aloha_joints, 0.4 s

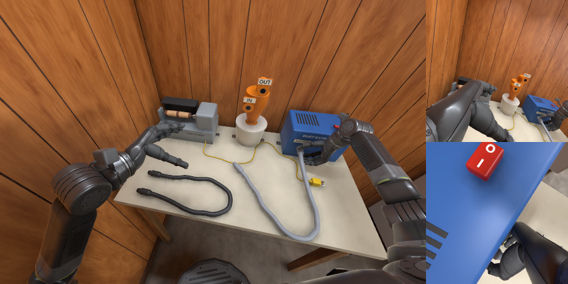R joints 26 52 -10 67 66 -84 104, 489 -495 891, 44 69 -58, -20 -55 -81, 46, tips 15 16 124, 21 78 126, 4 77 125, -12 78 121, -27 80 109. L joints 18 24 -20 141 36 -64 65, 381 20 1143, 16 -86 -48, -96 -2 -28, 96, tips 15 12 123, 21 -106 124, 4 -106 125, -13 -107 122, -28 -104 102. Torso joints 370. Base. Head -9 46. Camera 72 -15 1464, 69 -11 -72, -16 -99 0
[0.313, 0.411, -0.348, 2.461, 0.631, -1.116, 1.139, 1.00, 0.015, 0.012, 0.123, 0.021, -0.106, 0.124, 0.004, -0.106, 0.125, -0.013, -0.107, 0.122, -0.028, -0.104, 0.102, 0.462, 0.915, -0.172, 1.162, 1.159, -1.457, 1.821, 0.48, 0.015, 0.016, 0.124, 0.021, 0.078, 0.126, 0.004, 0.077, 0.125, -0.012, 0.078, 0.121, -0.027, 0.080, 0.109, 0.370, 0.000, 0.000, 0.000, -0.159, 0.800]

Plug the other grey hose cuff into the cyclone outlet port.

[0.313, 0.411, -0.347, 2.461, 0.631, -1.116, 1.139, 1.00, 0.015, 0.012, 0.123, 0.021, -0.106, 0.124, 0.004, -0.106, 0.125, -0.013, -0.107, 0.122, -0.028, -0.104, 0.102, 0.464, 0.915, -0.173, 1.164, 1.158, -1.459, 1.825, 0.48, 0.015, 0.016, 0.124, 0.021, 0.078, 0.126, 0.004, 0.078, 0.125, -0.012, 0.078, 0.121, -0.028, 0.080, 0.110, 0.370, 0.000, 0.000, 0.000, -0.160, 0.800]
